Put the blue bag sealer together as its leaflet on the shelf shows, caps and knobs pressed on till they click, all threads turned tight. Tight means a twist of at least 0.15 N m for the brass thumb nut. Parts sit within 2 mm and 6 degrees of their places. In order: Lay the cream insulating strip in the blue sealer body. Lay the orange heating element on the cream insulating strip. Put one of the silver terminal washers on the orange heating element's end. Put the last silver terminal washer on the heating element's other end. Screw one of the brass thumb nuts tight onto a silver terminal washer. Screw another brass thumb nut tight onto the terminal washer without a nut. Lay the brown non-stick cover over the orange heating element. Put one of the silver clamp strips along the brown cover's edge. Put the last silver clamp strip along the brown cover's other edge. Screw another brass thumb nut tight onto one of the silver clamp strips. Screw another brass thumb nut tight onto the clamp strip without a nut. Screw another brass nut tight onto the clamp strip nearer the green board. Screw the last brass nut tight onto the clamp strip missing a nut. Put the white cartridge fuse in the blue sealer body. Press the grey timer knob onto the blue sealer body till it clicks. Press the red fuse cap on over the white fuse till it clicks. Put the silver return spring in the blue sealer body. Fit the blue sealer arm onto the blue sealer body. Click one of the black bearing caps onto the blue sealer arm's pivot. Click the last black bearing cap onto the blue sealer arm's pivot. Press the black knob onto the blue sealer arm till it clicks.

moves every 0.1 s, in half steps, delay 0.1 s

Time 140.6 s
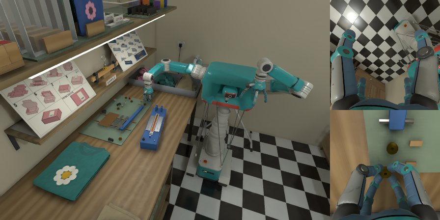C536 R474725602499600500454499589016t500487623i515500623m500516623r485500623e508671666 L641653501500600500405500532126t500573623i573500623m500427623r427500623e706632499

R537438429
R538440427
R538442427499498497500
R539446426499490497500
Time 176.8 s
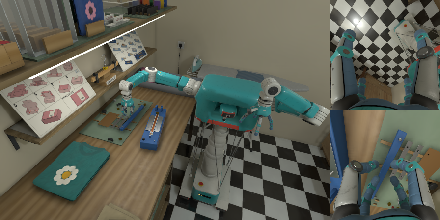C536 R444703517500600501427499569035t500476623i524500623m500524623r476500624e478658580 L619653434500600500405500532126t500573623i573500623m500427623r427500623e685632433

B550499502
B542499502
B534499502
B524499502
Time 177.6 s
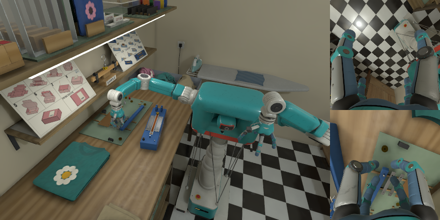C536 R434703489500600501428499569035t500476623i524500623m500524623r476500624e469658553 L610653406500600500405500532126t500573623i573500623m500427623r427500623e675632405

hold
hold
hold
hold
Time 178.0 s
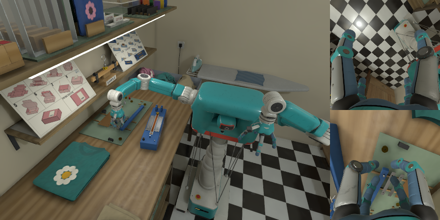C536 R434703489500600501427499569035t500476623i524500623m500524623r476500624e469658553 L610653407500600500405500532126t500573623i573500623m500427623r427500623e675632405

R500520500 B500500500
R500548496
R499574493499498502500
R500588491
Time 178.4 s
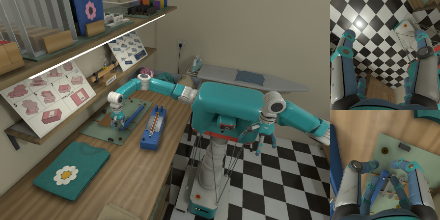C536 R434709489500600501428499569035t500476623i524500623m500524623r476500624e469658552 L610653407500600500405500532126t500573623i573500623m500427623r427500623e675632405

R501584494
R500570496497500501500
R501550498
R502530501
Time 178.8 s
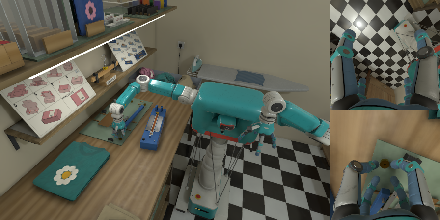C536 R434727487499600500427499568035t500476623i524500623m500524623r476500624e468661551 L610653407500600500405500532126t500573623i573500623m500427623r427500623e675632405

R502512501
hold
hold
R499498502
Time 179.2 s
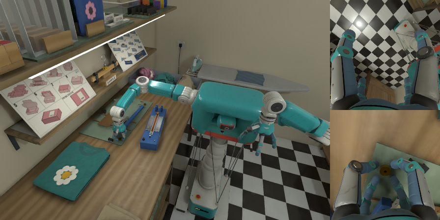C536 R434731487499600500427499568035t500476623i524500623m500524623r476500624e468663550 L610653407500600500405500532126t500573623i573500623m500427623r427500623e675632405

hold
hold
R499502502
R499508502501500498500t500504500i495500500m500496500r506500499
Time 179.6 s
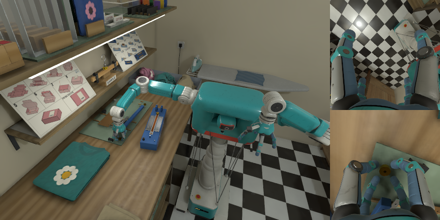C536 R434731487499600500427499568035t500476623i524500623m500524623r476500624e468663550 L610653407500600500405500532126t500573623i573500623m500427623r427500623e675632405

R499506502t500505500
Rt500505500i494500500m500495500r506500500
Rt500505500i494500500m500495500r505500500
Rt500505500i494500500m500495500r505500500
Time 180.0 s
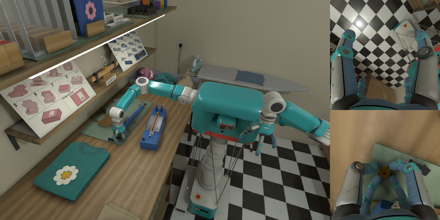C536 R434733487500600500427500568027t500480623i519500623m500521623r481500623e467664550 L610653407500600500405500532126t500573623i573500623m500427623r427500623e675632405

Rt500505500i494500500m500495500r506500500
Rt500500499i499500499m500495500r501500500
Rt500501500i497500499m500499500r502500499
Rt500508496i488500494m500491495r512500494
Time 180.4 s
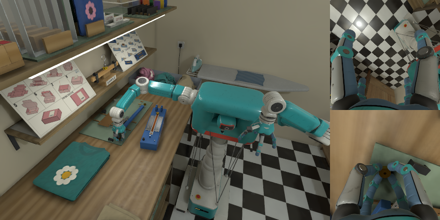C536 R434733487500600500427500568019t500484624i516500624m500516624r484500624e467664550 L610653407500600500405500532126t500573623i573500623m500427623r427500623e675632405

Rt500514494i479500489m500482490r520500489
Rt500518490i474500483m500477485r526500484
hold
Ri475500484
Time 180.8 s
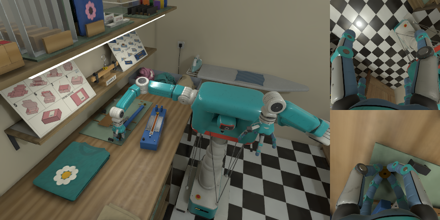C536 R434733487500600500427500568016t500485623i514500623m500515622r485500623e467664550 L610653407500600500405500532126t500573623i573500623m500427623r427500623e675632405

Rm500479487
Rt500514493i479500488m500482490r522500488
Rt500511494i482500490m500485492r518500490
R502490501
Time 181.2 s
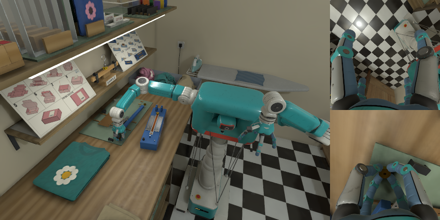C536 R434733487500600500427500568015t500485623i514500623m500514622r485500623e467664550 L610653407500600500405500532126t500573623i573500623m500427623r427500623e675632405

R502478501
R502454501
R511434501
R543434496
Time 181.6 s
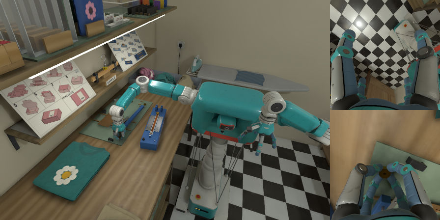C536 R434728487500600500427500568016t500485623i514500623m500515622r485500623e468661550 L610653407500600500405500532126t500573623i573500623m500427623r427500623e675632405

R576448494
R592458494
R596464491t500513493i481499489m500484491r520499489
R599466491t500514492i479499488m500482490r522499487
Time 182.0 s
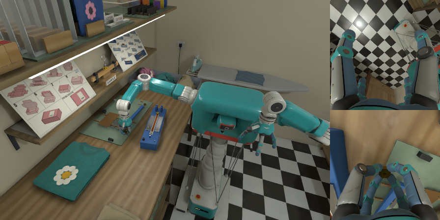C536 R448716486499600500427499568016t500485623i514500623m500515622r485500623e470660556 L610653407500600500405500532126t500573623i573500623m500427623r427500623e675632405

R599468491498496499500t500513493i481499490m500484492r520499489
R591472493499480497500i480499489m500483491r521499488
R579476493501458498500t500514492i479499488m500482490r522499487
R556484494500434500500i478499487m500481489r522499487
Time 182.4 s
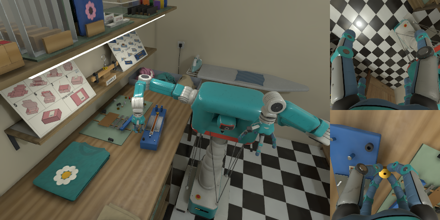C536 R469710484499600500423499563016t500485623i514500623m500515622r485500623e470661557 L610653407500600500405500532126t500573623i573500623m500427623r427500623e675632405

R533492498498416499500i478499487r522499487
R521498500499410497500i479499487r522499487e500496496
R519498499500410500500t500515492i477499487m500480489r523499486
R520498497500410500500t500516491i475499485m500478487r525499484
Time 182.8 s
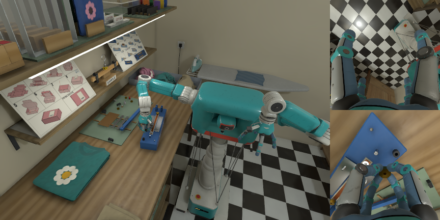C536 R478708483500600499402500518016t500486623i514500623m500515622r485500623e470660556 L610653407500600500405500532126t500573623i573500623m500427623r427500623e675632405

R520498497500410500500i476499485r525499484
R519498499500420500500i476499485
R516496500500434500500i476499485r525499485
R511496501498452499500
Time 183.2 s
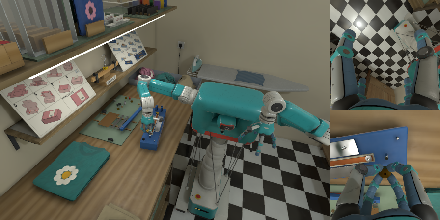C536 R483709483500600500415500447015t500486623i514500623m500515622r485500623e469660555 L610653407500600500405500532126t500573623i573500623m500427623r427500623e675632405

R506498501498468499500
R502498501500484500500
hold
hold
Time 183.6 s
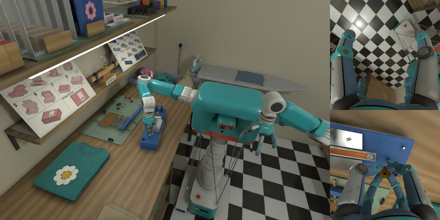C536 R484708483501600499432500427015t500486623i514500623m500515622r485500623e469661554 L610653407500600500405500532126t500573623i573500623m500427623r427500623e675632405

R502498501
B499500500
B492500500
B481500500
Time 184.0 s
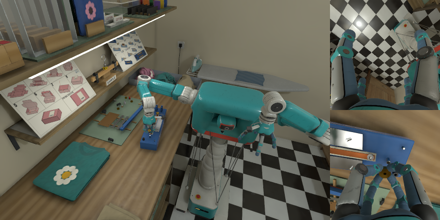C536 R484709483501600500432500427015t500486623i514500623m500515622r485500623e469661554 L610653407500600500405500532126t500573623i573500623m500427623r427500623e675632405

B476500499
B482500499
hold
Ri476499485r525499485
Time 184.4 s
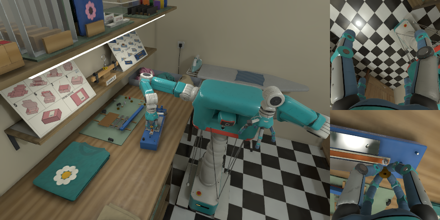C536 R487708492501600499432500427015t500486623i514500623m500515622r485500623e472661562 L613653416500600500405500532126t500573623i573500623m500427623r427500623e678632413

Ri476499485r525499485
Ri476499485r525499485
Ri476499485r525499485
Ri476499485r525499485
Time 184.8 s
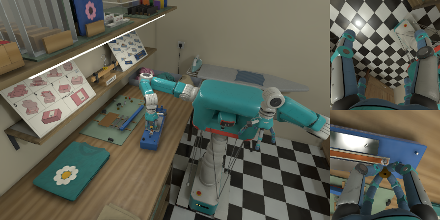C536 R487708491501600499432500427015t500486623i514500623m500515622r485500623e472661562 L613653416500600500405500532126t500573623i573500623m500427623r427500623e678632414

Ri476499485r525499485
Ri476499485r525499485
Ri476499485r525499484
Ri476499485r525499484
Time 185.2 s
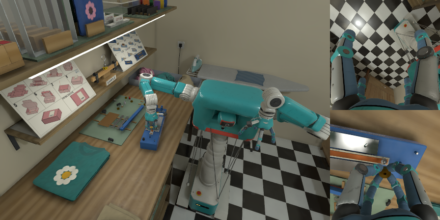C536 R487708491501600499432500427015t500486623i514500623m500515622r485500623e472661562 L613653415500600500405500532126t500573623i573500623m500427623r427500623e678632414

R500504500i476499485r525499484
R501514503i476499485r525499485
R502520505501500503500i476499485r525499484
R501520503i476499485r525499484
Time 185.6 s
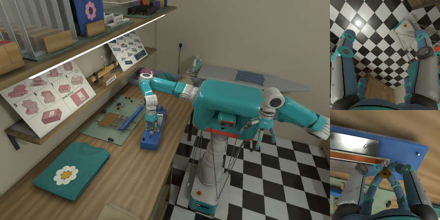C536 R487710491501600500432500427015t500486623i514500623m500515622r485500623e472661563 L613653415500600500405500532126t500573623i573500623m500427623r427500623e678632414

R502514501500500500500i476499485r525499484
Ri476499485r525499484
Ri476499485r525499484
Ri476499485r525499484
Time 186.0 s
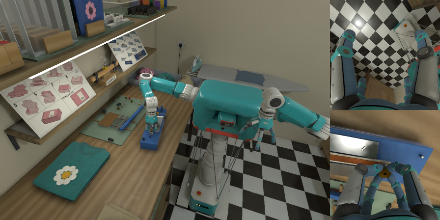C536 R487714491500600500432500427015t500486623i514500623m500515622r485500623e472661563 L613653415500600500405500532126t500573623i573500623m500427623r427500623e678632414

Ri476498485r525499484
R499498502i476498485r525498484
R499502502i476498485r525498484
R501506503i476498485r525498484
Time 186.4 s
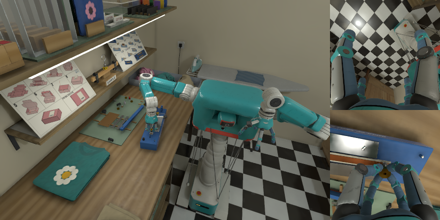C536 R487714491500600500432500427015t500486623i514500623m500515622r485500623e472661563 L613653415500600500405500532126t500573623i573500623m500427623r427500623e678632414

R502506501i476498485r525498484
R502506501i476498485r525498484
R500506500i476498485r525498484
R500508500i476498485r525498484
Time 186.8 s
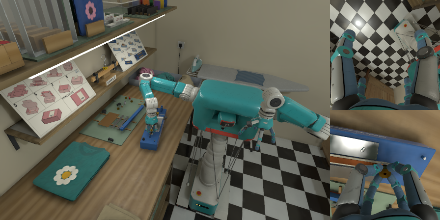C536 R487716491500600500432500427015t500486623i514500623m500515622r485500623e472662563 L613653415500600500405500532126t500573623i573500623m500427623r427500623e678632414

R499508502i476498485r525498484
R499504502i476498485r525498485
R499496502i476498485r524498485
Ri476498485r524498485
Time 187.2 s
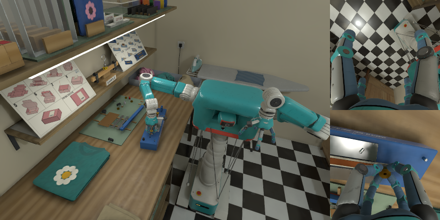C536 R487717491500600500432500427015t500486623i514500623m500515622r486500623e472662563 L613653415500600500405500532126t500573623i573500623m500427623r427500623e678632414

Ri476498485r524498485
Ri476498485r524498485
Ri476498485r524498485
Ri476498485r524498485
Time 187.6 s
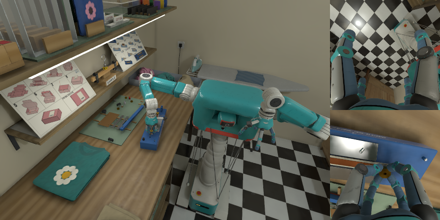C536 R487717491500600500432500427015t500486623i514500623m500515622r486500623e472662563 L613653415500600500405500532126t500573623i573500623m500427623r427500623e678632413

R499498502500512500500i476498485r524498485
R499498502500536500500i476498485r524498485
R499498502500564500500i476498485r524498485
R499498502500590500500i476498485r524498485
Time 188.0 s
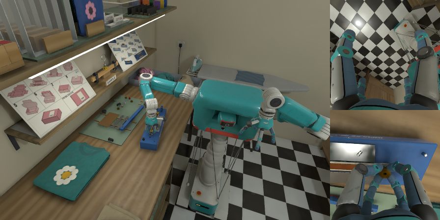C536 R487717491501600500423500436015t500486623i514500623m500515622r486500623e472662563 L613653415500600500405500532126t500573623i573500623m500427623r427500623e678632414

R499498502502604501500i476498485r524498485
R499498502502610501500i476498485r524498485e500486496
R499498502500612500500i476498485r524498485
R501498503499610502500i476498485r524498484
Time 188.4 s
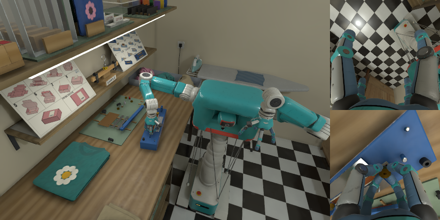C536 R487717491500600501400500504015t500486623i514500623m500514622r485500623e472660562 L613653415500600500405500532126t500573623i573500623m500427623r427500623e678633414

R501498503500610500500i476498485r524498484
R499498502500610500500i476498485r524498485e501488498
R499498502500610500500i476498485r524498485
R501498503500610500500i476498485r524498485
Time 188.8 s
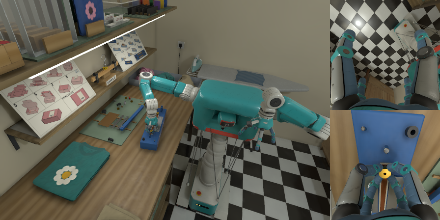C536 R487717491500600501436499577015t500486623i514500623m500514622r485500623e472659562 L613653415500600500405500532126t500573623i573500623m500427623r427500623e678632414

R501498503500610500500i476498485r524498485
R499498502500610500500i476498485r524498485
R499498502502608501500i476498485r524498485e500488496
R501498503500608500500t500516490i476498485r524498485
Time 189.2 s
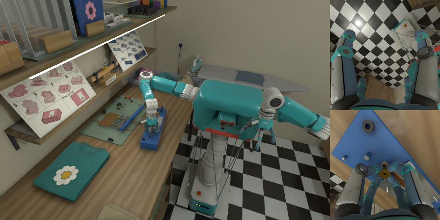C536 R487717491500600501523499597015t500486623i514500623m500514622r485500623e472658562 L613653415500600500405500532126t500573623i573500623m500427623r427500623e678632414

R499498502500610500500i476498485r524498485
R499498502501610498500i476498485r524498485e501492498
R502498501500610500500i476498485r525498485
R501498503500610500500t500516491i476498485r524498485
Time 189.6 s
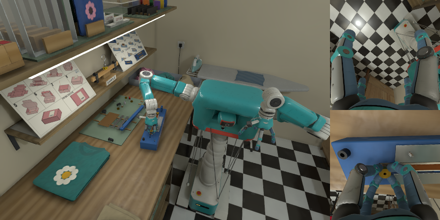C536 R487717491501600502587498549015t500486622i514500623m500515622r485500623e472657562 L613653415500600500405500532126t500573623i573500623m500427623r427500623e678632413

R499498502500610500500i476498485r524498485
R499498502500610500500i476498485r524498485
R499498502500608500500i476498485r524498485e503492499
R499498502500610500500i476498485r524498485
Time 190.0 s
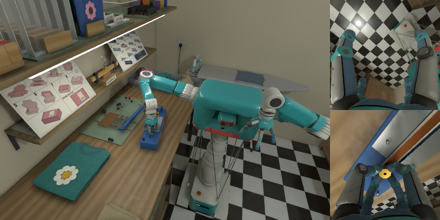C536 R487717491501600500595499468015t500486622i514500623m500515622r485500623e472657562 L613653415500600500405500532126t500573623i573500623m500427623r427500623e678632413

R500498500500600500500t500509496i486499493m500487494r514499493
R499498502500582500500t500501500i498500500m500499500r502500500
R499498502500544500500t500499500i501500500m500501500r499500500
R499498502500490500500t500498500i502500500m500502500r498500500
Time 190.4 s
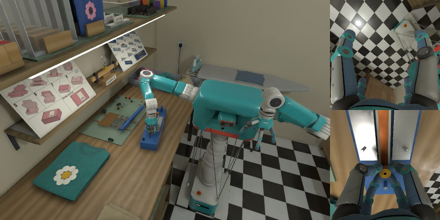C536 R487717491501600500555500416018t500485623i515500624m500516623r484500624e472656562 L613653415500600500405500532126t500573623i573500623m500427623r427500623e678633414

R500498500500442500500t500497499i503500499m500503499r497500499
R500498500500412500500t500493499i508500499m500506499r493500499
R502498501500396500500t500494500i508500499m500507500r493500500e499496497
R502496501500390500500i505500500m500505501
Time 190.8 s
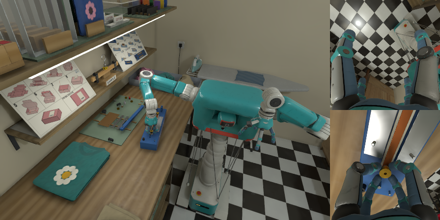C536 R487717491501600501587499451027t500480622i520500623m500520622r480500623e472656562 L613653415500600500405500532126t500573623i573500623m500427623r427500623e678633414

R501496503500390500500t500498501
R499498502500390500500r499500500
R500498500500390500500
R500498500500390500500e499498497
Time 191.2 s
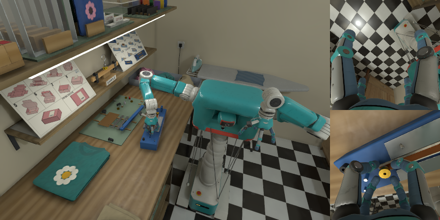C536 R487717491501600502595498532034t500477623i524500623m500524623r476500623e472657562 L613653415500600500405500532126t500573623i573500623m500427623r427500623e678632413

R502498501500392500500
R501498503500392500500
R501498503498390499500e501502503
R502498501498390499500
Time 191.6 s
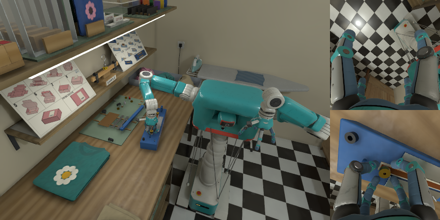C536 R487717492500600502541498591034t500476623i524500623m500524623r476500623e472657561 L613653415500600500405500532126t500573623i573500623m500427623r427500623e678632413

R502496501500390500500
R500496500500390500500
R500498500500390500500
R501498503500390500500
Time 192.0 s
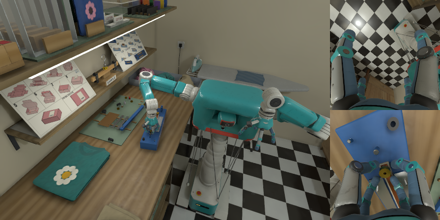C536 R487717491500600502460498592034t500476623i524500623m500524623r476500623e472658561 L613653415500600500405500532126t500573623i573500623m500427623r427500623e678632413

R501498503498390499500e502506505
R499498502498390499500
R500498500500390500500
R502498501500390500500
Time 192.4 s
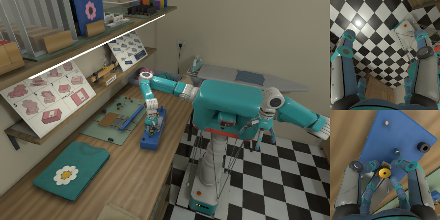C536 R487717491500600500405500532034t500476623i524500623m500524623r476500623e472659562 L613653415500600500405500532126t500573623i573500623m500427623r427500623e678632413

R502496501500390500500
R499498502500390500500
R499498502500392500500e500504504
R499498502498392499500
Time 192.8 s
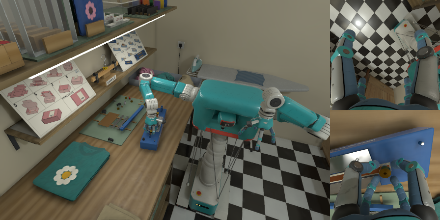C536 R487717491500600500408500461034t500476623i524500623m500524623r476500623e472661562 L613653415500600500405500532126t500573623i573500623m500427623r427500623e678632413

R502498501500390500500
R502498501499390502500e500502500
R502498501500400500500t500505500i495500500m500494500r505500500
R499498502500418500500
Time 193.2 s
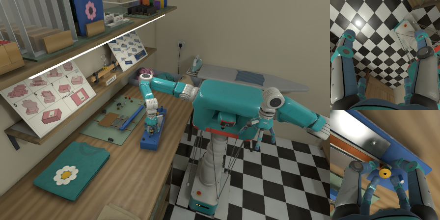C536 R487717491500600500476500403034t500477623i524500623m500524623r476500623e472662563 L613653415500600500405500532126t500573623i573500623m500427623r427500623e678632413

R499496502500444500500t500505500i494500500m500494500r505500500
R502496501500474500500t500505500i494500500m500494500r505500500
R502498501t500505500i494500500m500494500r505500500
Rt500505500i494500500m500494500r505500500
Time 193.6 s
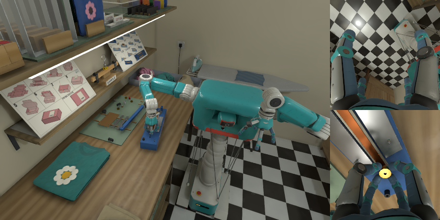C536 R487717491501600500510500400020t500483623i517500624m500517624r482500623e472663563 L613653415500600500405500532126t500573623i573500623m500427623r427500623e678632413

Rt500501500i499500500m500499499r503500500
R499498502500512500500t500507496i490500494m500489494r509500495
R500498500501536498500t500513492i481500488m500480488r518500489
R500498500499564497500t500517490i475500484m500473484r524500485
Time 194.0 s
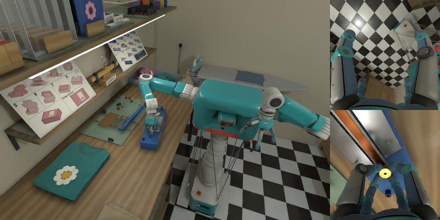C536 R487717491501600500502500400017t500485623i515500623m500516624r485500623e472663563 L613653415500600500405500532126t500573623i573500623m500427623r427500623e678632413

R500496500498590499500m500475484e503492504
R499496502500604500500m500476485r522500487
R500496500502608501500
R500496500502610501500
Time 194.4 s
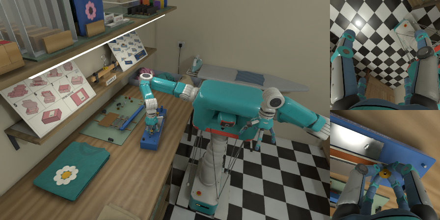C536 R487717491501600500438500421015t500486623i515500623m500515623r486500622e472662563 L613653415500600500405500532126t500573623i573500623m500427623r427500623e678633414

R499496502500610500500
R499496502500610500500
R499496502500610500500e501490498
R499496502499610502500
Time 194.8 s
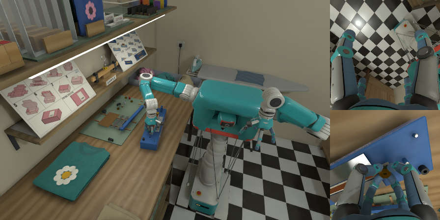C536 R487717491500600500400500492015t500486623i514500623m500514623r485500622e472661563 L613653415500600500405500532126t500573623i573500623m500427623r427500623e678633414

R499496502499610502500
R499496502500610500500
R499496502501610498500
R499496502500610500500e501486494
